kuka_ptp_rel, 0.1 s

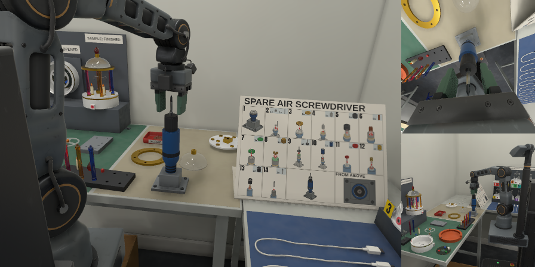R joints 33 0 105 0 75 167, 372 -202 244, 0 0 -100, -34 -94 0, 48. Torso joints 386. Base. Camera -341 -247 447, 93 -5 -36, -4 -100 5

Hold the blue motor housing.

PTP_REL {A1 -0.03, A2 0.00, A3 -1.28, A4 0.01, A5 1.32, A6 -2.25}
GRIP(63.8)
